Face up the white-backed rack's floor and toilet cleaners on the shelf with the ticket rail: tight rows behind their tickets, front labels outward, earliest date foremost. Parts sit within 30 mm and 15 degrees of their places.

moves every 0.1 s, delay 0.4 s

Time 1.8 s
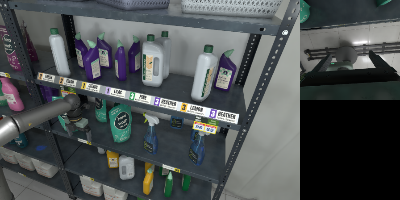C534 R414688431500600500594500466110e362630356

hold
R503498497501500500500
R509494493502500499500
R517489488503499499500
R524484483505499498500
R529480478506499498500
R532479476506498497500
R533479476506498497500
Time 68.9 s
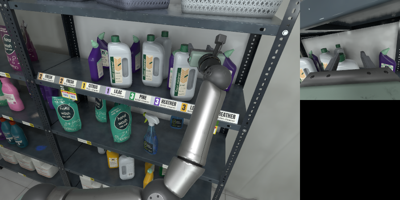C534 R551559428494492599600507506062e513624315

R495503498498491497500e496491515
R496501498499495498500
hold
hold
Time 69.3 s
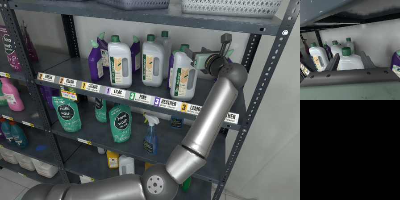C534 R547562427469499595595502531062e512619324

hold
hold
hold
R500500501
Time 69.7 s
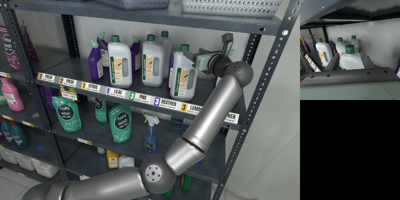C534 R545562426460502592592499540062e511617328

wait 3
R496499509
R492498519500499500500
R490498527
R490498528
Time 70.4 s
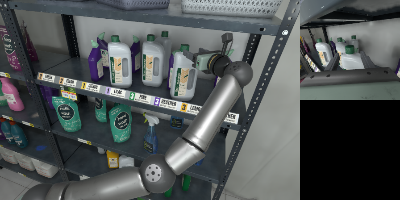C534 R545562426461502592592499539062e511617328

R490500525
R492503520
R496504512
R498503505
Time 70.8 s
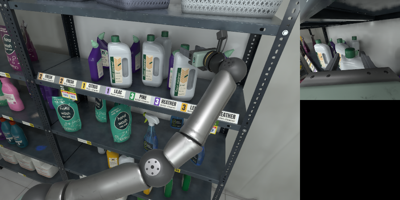C534 R542562433460502591591499540062e510615333

hold
hold
R500501500500500500460
R500500500500500500460
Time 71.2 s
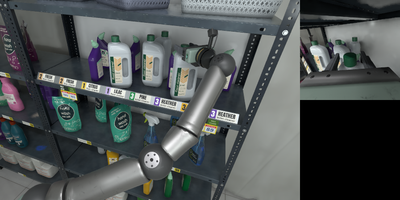C534 R538563442460502591591499540062e510615337

R500500500500500500460
R500500500500500500490
R500499500500500500490
R500494500500500500490
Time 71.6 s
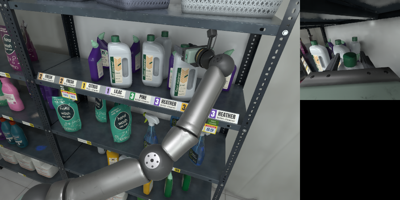C534 R538563442460502592592499540044e510616337

R500489500
R498489499
hold
R500496499
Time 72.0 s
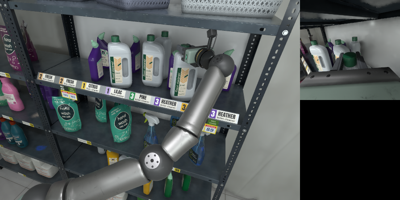C534 R538563443460502592592500540034e510616337

hold
hold
hold
hold
